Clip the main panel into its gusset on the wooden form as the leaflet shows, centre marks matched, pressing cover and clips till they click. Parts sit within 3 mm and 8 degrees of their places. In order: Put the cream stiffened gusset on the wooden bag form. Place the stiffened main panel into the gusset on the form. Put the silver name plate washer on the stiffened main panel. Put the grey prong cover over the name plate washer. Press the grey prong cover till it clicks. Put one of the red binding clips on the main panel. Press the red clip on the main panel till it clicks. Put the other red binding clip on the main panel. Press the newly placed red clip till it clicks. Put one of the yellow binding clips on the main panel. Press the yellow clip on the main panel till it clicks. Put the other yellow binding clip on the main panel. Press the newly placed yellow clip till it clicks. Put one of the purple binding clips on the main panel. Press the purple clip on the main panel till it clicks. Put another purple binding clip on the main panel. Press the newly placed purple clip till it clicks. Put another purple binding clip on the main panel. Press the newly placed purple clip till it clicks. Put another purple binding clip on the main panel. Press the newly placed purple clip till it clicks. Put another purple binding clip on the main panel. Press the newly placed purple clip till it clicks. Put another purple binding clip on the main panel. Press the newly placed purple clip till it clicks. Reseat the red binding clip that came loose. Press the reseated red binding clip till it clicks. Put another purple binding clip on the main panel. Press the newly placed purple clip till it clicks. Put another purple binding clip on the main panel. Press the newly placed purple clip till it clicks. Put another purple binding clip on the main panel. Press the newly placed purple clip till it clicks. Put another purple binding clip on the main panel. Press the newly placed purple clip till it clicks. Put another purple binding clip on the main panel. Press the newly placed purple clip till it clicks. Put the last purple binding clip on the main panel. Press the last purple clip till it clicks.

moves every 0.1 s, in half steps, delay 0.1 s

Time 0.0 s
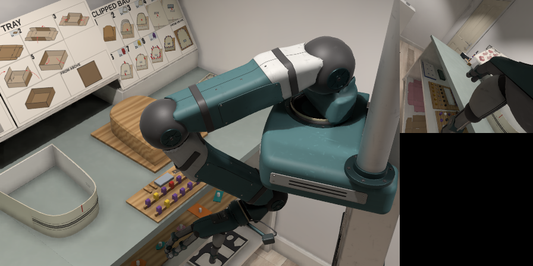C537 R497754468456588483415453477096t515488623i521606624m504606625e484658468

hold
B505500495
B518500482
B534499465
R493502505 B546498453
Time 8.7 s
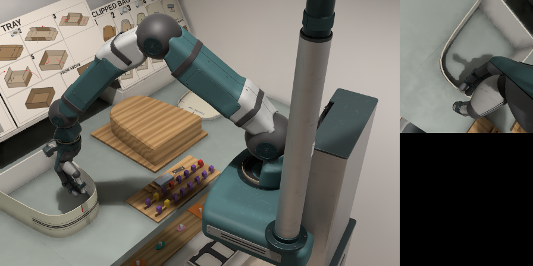C537 R420758528546580461439560552023t515528625i521566625m504566626e479638521

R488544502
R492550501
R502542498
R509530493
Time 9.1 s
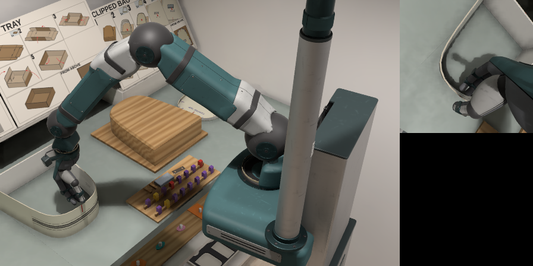C537 R418767528546580461439560552023t515528625i521566625m504566626e474644522

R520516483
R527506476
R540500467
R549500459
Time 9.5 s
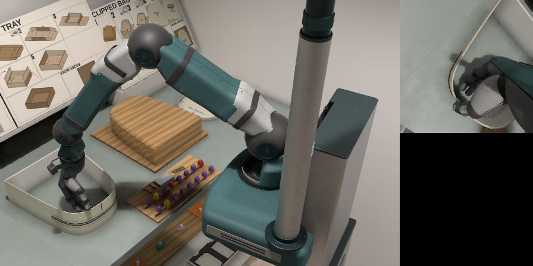C537 R422770524546580461439560552023t515528625i521566625m504566626e474644521

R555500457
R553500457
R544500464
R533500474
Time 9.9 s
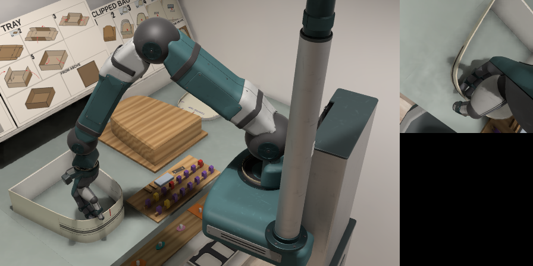C537 R433770515546580461439560552023t515528625i521566625m504566626e478638516

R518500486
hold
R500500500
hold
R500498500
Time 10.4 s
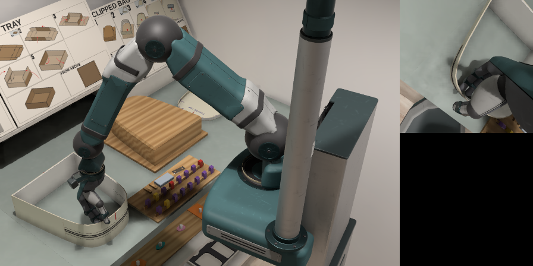C537 R436770512546580461439560552023t515528625i521566625m504566626e479636514

R500486500
R496474503
R482464518500498502500
R461462537501498506500
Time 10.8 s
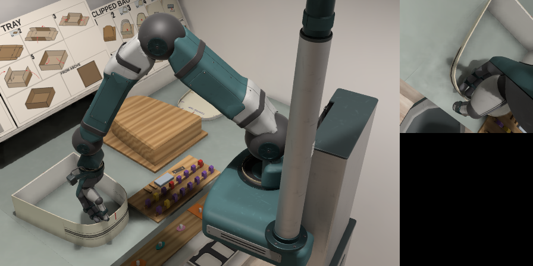C537 R436767513546580461439560552023t515528625i521566625m504566626e481634514

R435472561501498510500
R417486577504496512500
R410492586504496514500
R408494587506496513500
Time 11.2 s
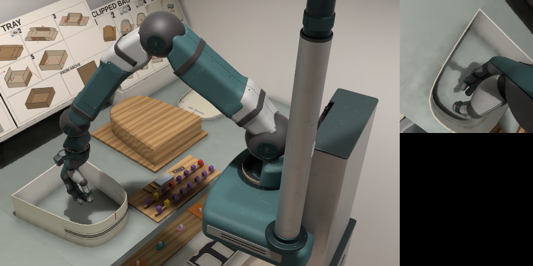C537 R421762526541584464434555551023t515528625i521566625m504566626e480636519

R408494587506496515500
R407494587506496515500
R408494587508496515500
R410494586508496513500
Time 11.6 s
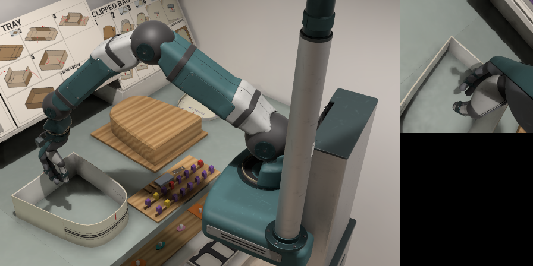C537 R405760542535588468428547551023t515528625i521566625m504566626e475645527

R418496579508496513500
R430502568508498511500
R455512542
R479522521503500506500
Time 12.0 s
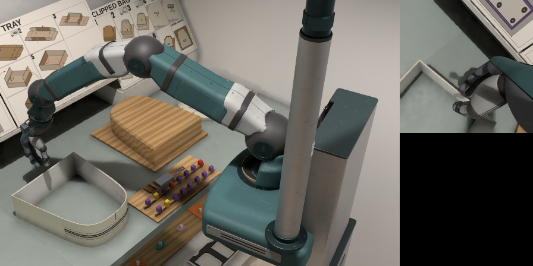C537 R386760560528592473423538551023t515528625i521566625m504566626e469658533

R493518507
hold
R502500500500500500500
hold
hold
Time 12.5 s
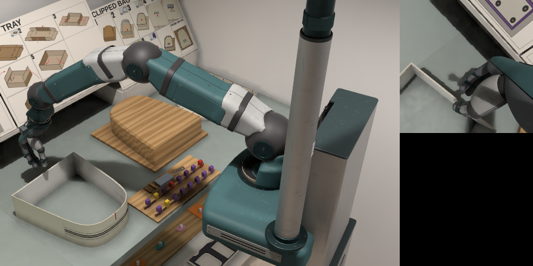C537 R385763562526593474423537552023t515528625i521566625m504566626e468662535

R500512498
R500526498
R502542500500500498500
R500548500
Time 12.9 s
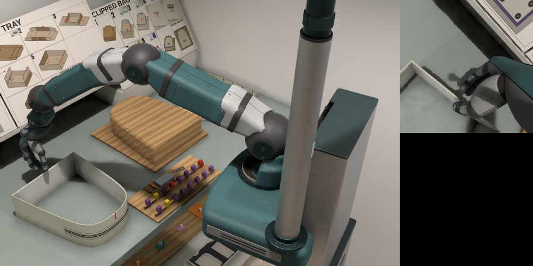C537 R385766561527593474423537552023t515528625i521566625m504566626e467663535

R500544500
R500532500
R502518500
hold
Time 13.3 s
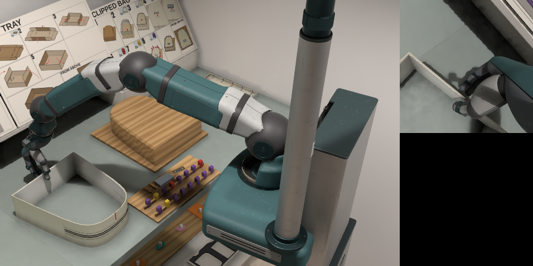C537 R385774561527592473423538551023t515528625i521566625m504566626e465669536

R500500500
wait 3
Rt500506500i500495500m500495500
hold
Rt500506500i500495500m500494500
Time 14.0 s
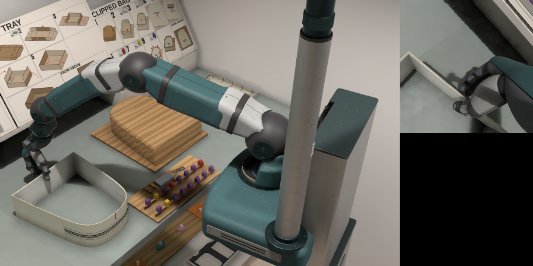C537 R385775561527593473423537552018t515530625i521563625m504563626e465669536

Rt500505500i500495500m500494500
Rt500505500i500495500m500494500
Rt500505500i500495500m500494500
Rt500505500i500494500m500494500
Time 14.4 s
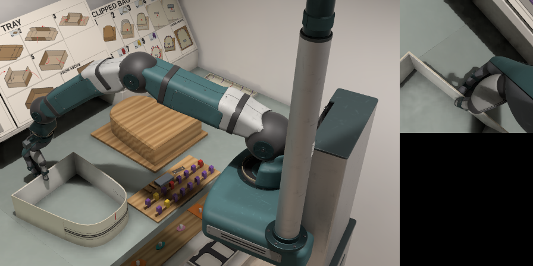C537 R385775561527593473423537552005t515536625i521557626m504556626e465669536

Rt500501500i500494500m500497500
Rt500504499i500499499m500498499
Rt501509497i500498498m500497498
Rt501511496i500497498m500497498
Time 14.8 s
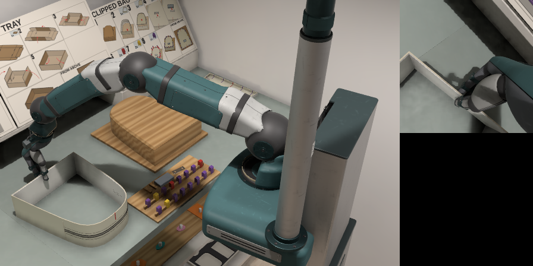C537 R385775561527593473423537552002t515537625i521554626m504554626e465669536

hold
Ri499495498m500495498
hold
hold
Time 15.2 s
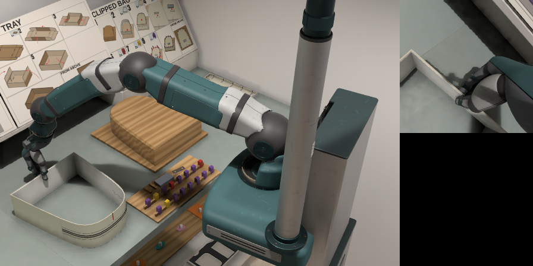C537 R385775561527593473423537552000t515539624i521554625m504554626e465669536

R500488500
R500478500
R503464494500496500500
R510460485502488498500
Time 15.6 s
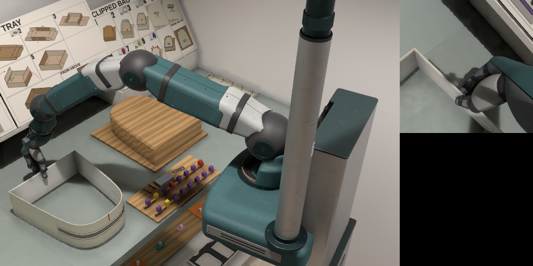C537 R385772561527593474423537551000t515538624i521554625m504553626e466668535

R518464467505470493500
R528474452507454489500
R536480437508440487500
R541480426508432487500
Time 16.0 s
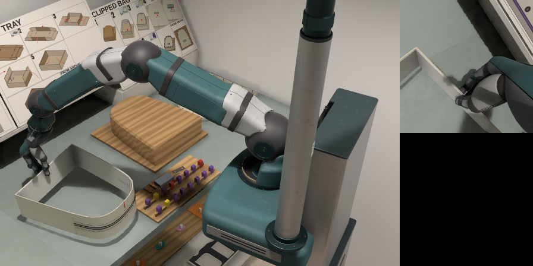C537 R390765554536592485414539533000t515538624i521554625m504553626e468660532

R544480422508430487500
R546480421508428487500
R546480421508428487500
R546480421506428487500
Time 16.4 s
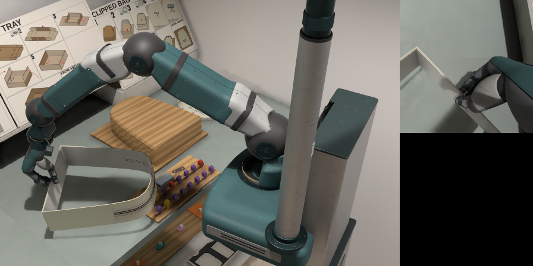C537 R399761539544589513412546490000t516538624i521554625m504553626e470650524

R548480421507428489500
R550480421507428489500t499509497
R550480421505428489500
R550480423504428487500
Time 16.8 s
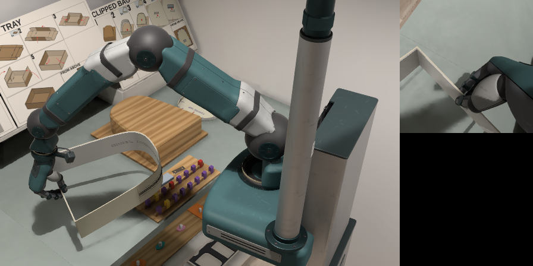C537 R409757524537584539431553450000t515538624i521554625m504553626e474642514

R551480425504428487500
R551480425503428490500
R553480426503428490500
R553480426503428490500
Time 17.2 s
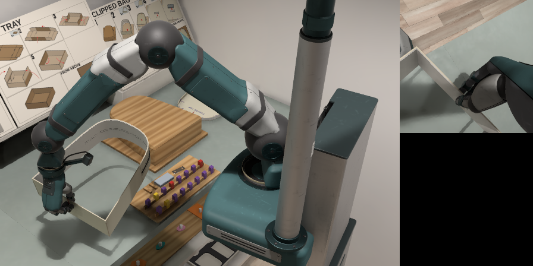C537 R418753509517581556469559425000t515539624i521554625m504553626e480635505

R553480426503428490500
R553480428501428490500
R553478430501428490500
R551478431501428490500
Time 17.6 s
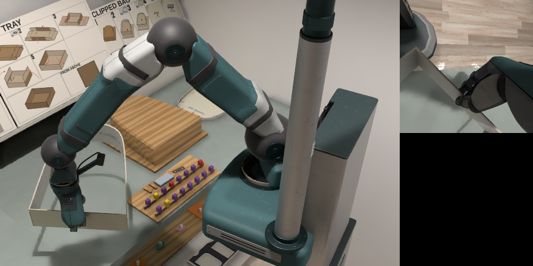C537 R428748494491580560514560421000t515539624i521554625m504553626e487629497

R551480431501428490500
R552480433501428490500
R550480435499428490500
R550478435498428488500
